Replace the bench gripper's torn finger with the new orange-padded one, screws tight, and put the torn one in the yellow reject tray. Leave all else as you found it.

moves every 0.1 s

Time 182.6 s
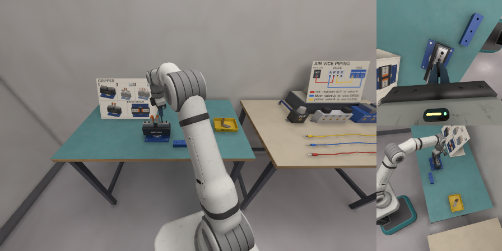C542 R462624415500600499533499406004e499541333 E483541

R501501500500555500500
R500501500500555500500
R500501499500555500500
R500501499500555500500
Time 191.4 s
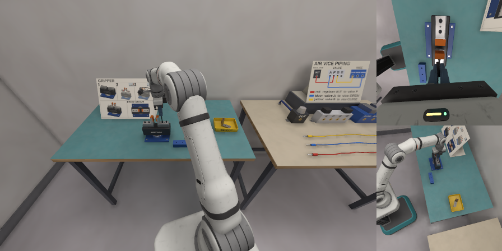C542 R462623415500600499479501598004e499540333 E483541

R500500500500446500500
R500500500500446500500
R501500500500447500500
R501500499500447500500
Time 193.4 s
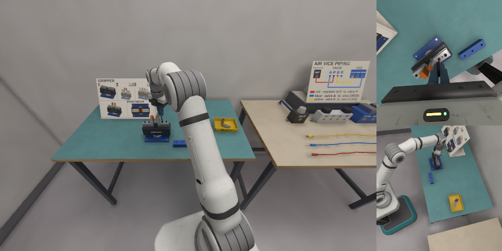C542 R462623415500600498589499454004e499541333 E483541

R500503500500469501500
R500506500500489500500
R500505500500498500500
hold
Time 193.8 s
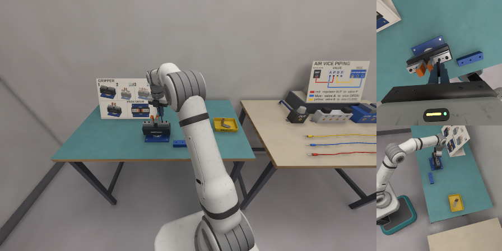C542 R462624415500600499596500472004e499541334 E483541

hold
R500501500500523500500
R500501500500546500500
R500501500500554500500
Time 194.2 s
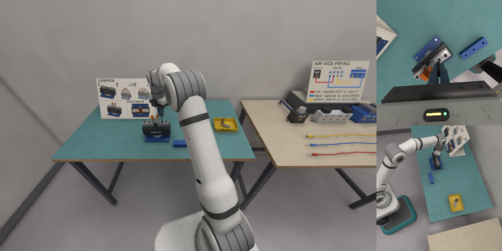C542 R462624415500600499575499434004e499541334 E483541

R500501499500555500500
R500501499500555500500
R500501499500555500500
R500501500499556500500
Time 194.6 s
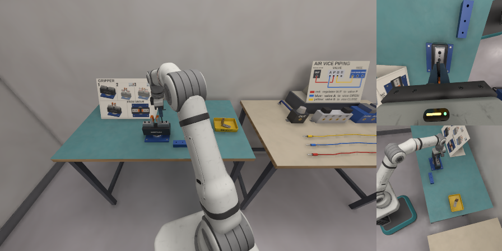C542 R462624415500600499504499400004e499541333 E483541

R500501500499556500500
R500501500500555500500
R500501499500555500500
R500501499500556500500
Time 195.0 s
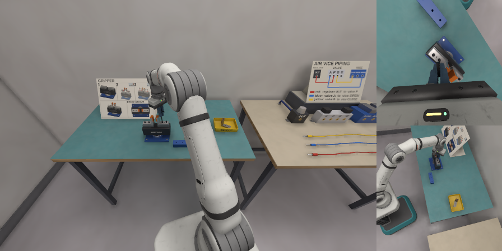C542 R462625415500600499429499429004e499541333 E483541

R500501499500555500500
R500501499500555500500
R500501500499555500500
R500501500499555500500
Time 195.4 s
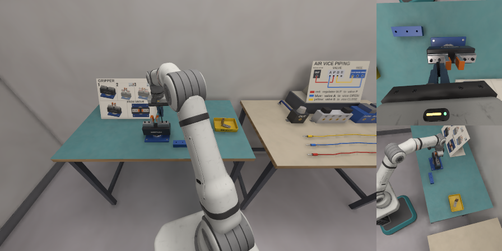C542 R462625415500600499400500504004e499541333 E483541

R500501500500555500500
R500501499500555500500
R500501500500556500500
R500501500500555500500
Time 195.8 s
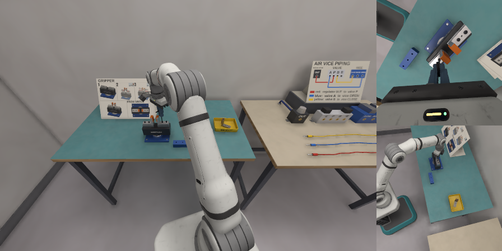C542 R462625415500600499435501576004e499541333 E483541

R500501500500555500500
R500501500500555500500
R500501500500555500500
R500501500500555500500
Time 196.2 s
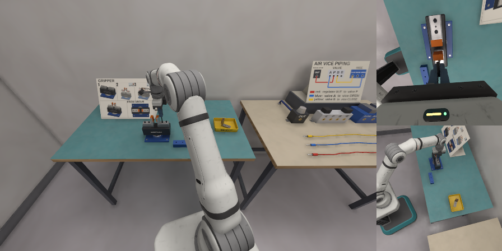C542 R462625415500600499511501599004e498541333 E483541

R500501500500555500500
R500501500500555500500
R500500500500550500500
R500497500
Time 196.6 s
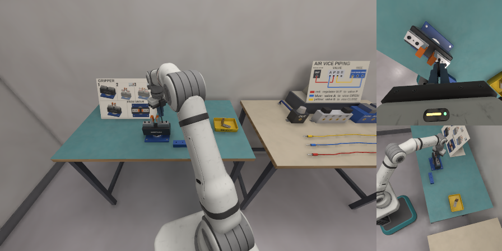C542 R462625415500600498576501565004e499541334 E483541

R500494499500498500500
R500493499501472500500
R500497499500454500500
R500500500500447500500
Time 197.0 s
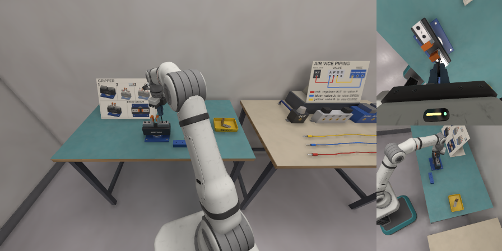C542 R462623415500600499537501593004e499541333 E483541

R500500500500447500500
R501499499500447500500
R500499499500446500500
R500500500499446500500
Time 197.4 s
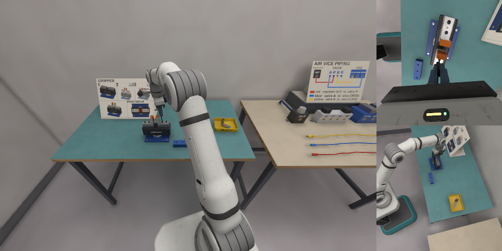C542 R462623415500600499459501591004e499540333 E483541

R500500500499447500500
R501500500500447500500
R501500500500446500500
R500500500500446500500
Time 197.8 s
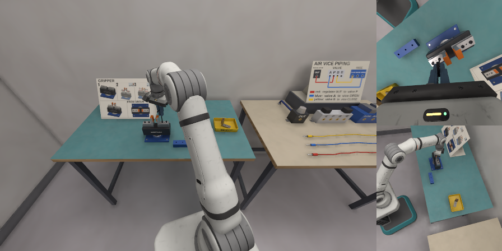C542 R462623415500600499406500534004e499540333 E483541

R500500500500447500500
R500500499500447500500
R500499499500446500500
R500499500500446500500
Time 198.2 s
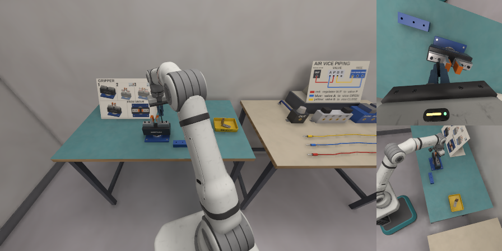C542 R462623415500600499410499456004e499540333 E483541

R500500501500446500500
R501500500500447500500
R501500500500447500500
R500500500500446500500
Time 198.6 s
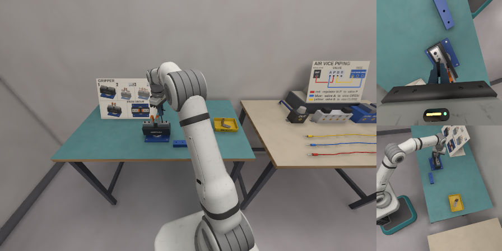C542 R462623415500600499470499405004e499540333 E483541

R500500500500446500500
R500500500500446500500
R500499500500447500500
R500500500501447500500
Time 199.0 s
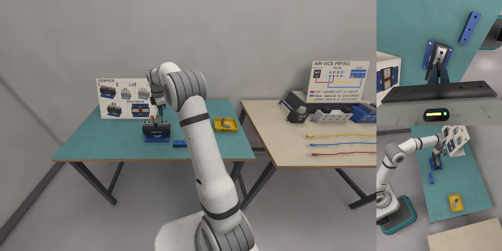C542 R462623415500600498548499412004e499541333 E483541

R500500500501446500500
R500499500500446500500
R499500500500450500500
R500504500500469500500
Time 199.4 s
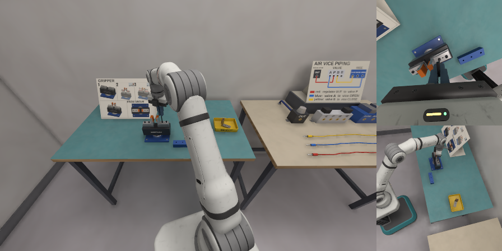C542 R462624415500600499595500468004e499541333 E483541

R500506499500489500500
hold
R500501500
hold
hold
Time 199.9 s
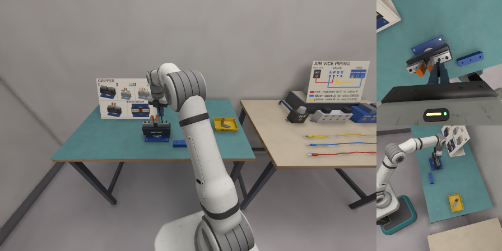C542 R462625415500600499596500472004e499541333 E483541

R500501500500521500500
R500501500500543500500
R500501500500552500500
R500501500500552500500
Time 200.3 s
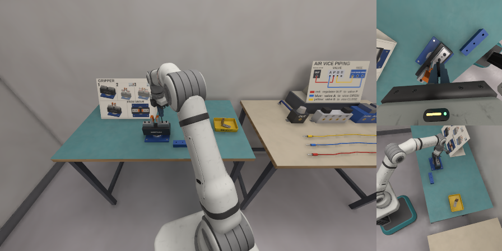C542 R462625415500600499563499422004e499541333 E483541

R500501500500552500500
R500501500500549500500
R500501500500531500500
R500501500500512500500
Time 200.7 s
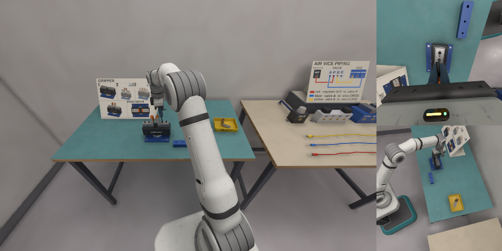C542 R462625415500600499514499401004e499541333 E483541

hold
hold
R500501500500511500500
R500501500500519500500
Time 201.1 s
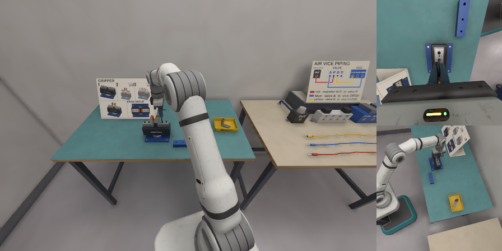C542 R462625415500600499504498400005e499541334 E483541

R500501500500515500500
hold
hold
R500501500501493501500
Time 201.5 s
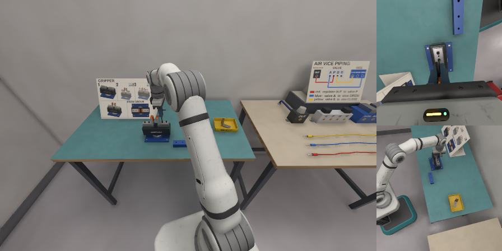C542 R462625415500600498497498400005e499541334 E483541

R500501500501485501500
R500501500500488500500
hold
hold
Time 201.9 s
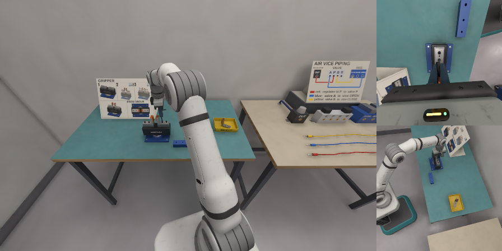C542 R462625415500600499510499401004e499541333 E483541

R500501500500499500500
hold
hold
R500498500
R500493500
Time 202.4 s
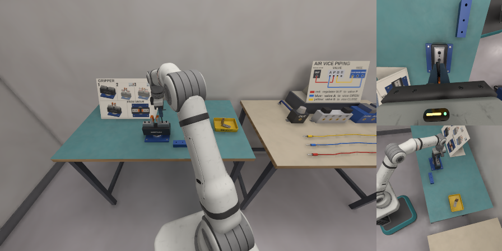C542 R462625415500600499511499401004e499541333 E483541

R500486500
R500482499500496500500
R500487500500477500500
R500495500500457500500
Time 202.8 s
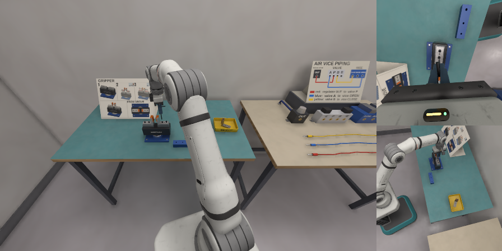C542 R462619415500600499525499403004e499540333 E483541

R500500500500448500500
R502499500500450500500
R513493500500472500500
R522490500500495500500
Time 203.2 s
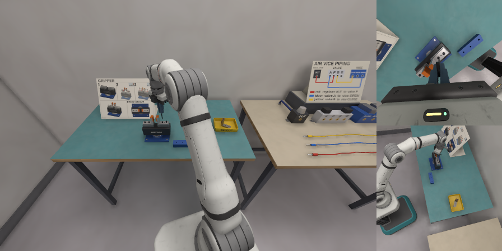C542 R464618415500600499578499437004e501539332 E483541

R518497500
R506506500500502500500
R500508500
hold
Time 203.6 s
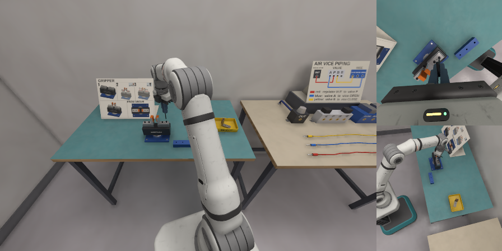C542 R469618415500600498576499435004e503538331 E483541

hold
hold
R499505500
R499510500
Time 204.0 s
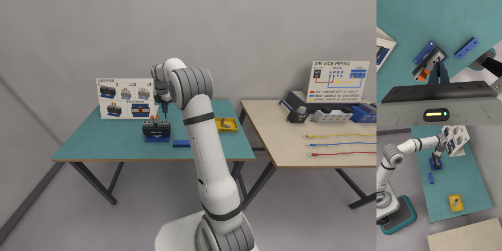C542 R469619415500600498576499435004e502538332 E483541

R500510500
R500506500
R500505500
R500506500
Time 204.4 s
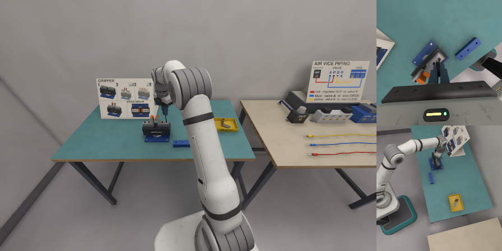C542 R468623415500600499576499435004e502539332 E483541

hold
hold
R500501500
hold
R500501500500504500500
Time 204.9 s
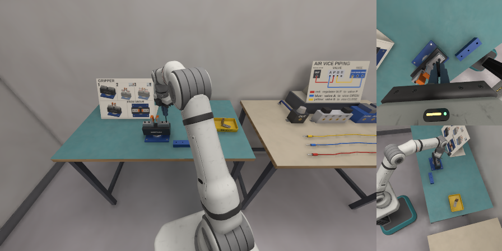C542 R469623415500600499576499435004e502539333 E483541

R500501500500523500500
R500501500501544500500
R500501500501553500500
R500501500500555500500
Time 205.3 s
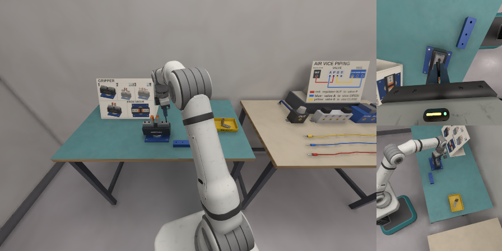C542 R469623415500600499523499403004e502539332 E483541

R500501500500556501500
R500501500500556501500
R500501500500556500500
R500501500500555500500
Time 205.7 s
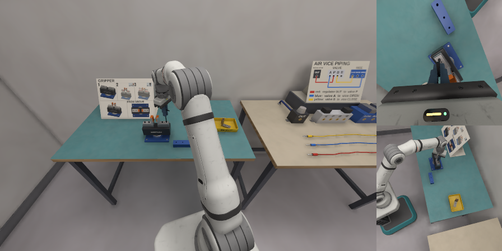C542 R469623415500600499443499418004e502539332 E483541

R500501500500555500500
R500501500500555500500
R500501500500555500500
R500501500500555500500
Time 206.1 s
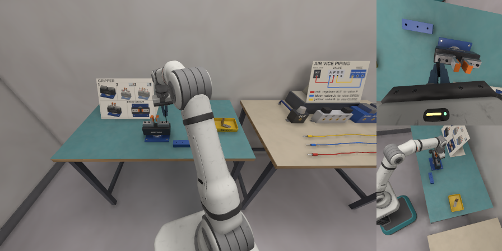C542 R469623415500600499401500486004e502539332 E483541

R500501500500556500500
R500501500500556500500
R500501500500555500500
R500501500500555500500
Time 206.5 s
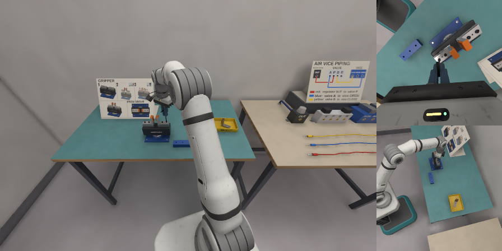C542 R468624415500600499423501564004e502539332 E483541

R500501500500555500500
R500501500500555500500
R500501500500555500500
R500501500500555500500
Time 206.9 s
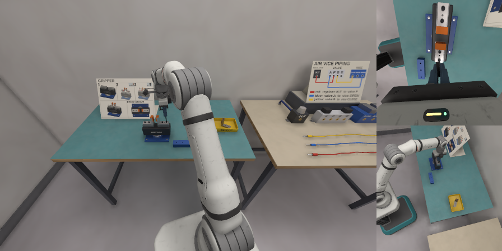C542 R468624415500600499495501600004e502539332 E483541

R500501500500555500500
R500501500500555500500
R500501500500555500500
R500500500500550500500
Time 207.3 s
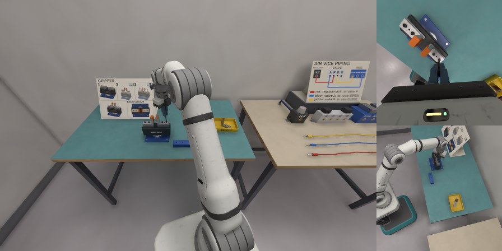C542 R468624415500600499569501572004e502539332 E483541

R500497500
R500494500500498500500
R500493499500472500500
R500497499500455500500
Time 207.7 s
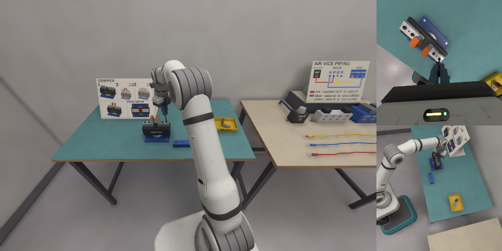C542 R468622415500600499559501581004e502539332 E483541

R500500500500448500500
R500500500500447500500
R500499499500446500500
R500499499500446500500
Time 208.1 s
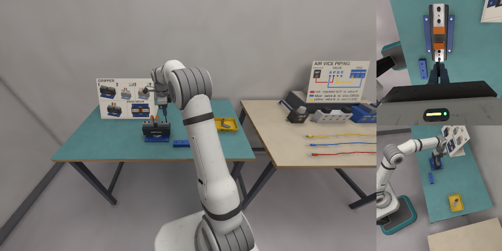C542 R468622415500600499482501598004e502538332 E483541

R500500500500447500500
R500500500500447500500
R500500500500446500500
R500500500500446500500
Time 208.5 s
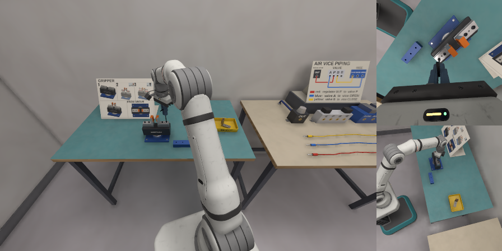C542 R468622415500600499417500555004e502538332 E483541

R501500500499447500500
R501500500499447500500
R500500500500446500500
R500500499500446500500
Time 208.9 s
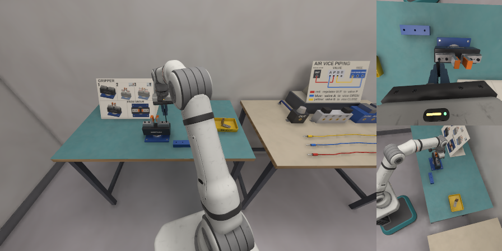C542 R468622415500600499402499479004e502539332 E483541

R500499500500446500500
R501499500500446500500
R501500500500447500500
R500500500501447500500
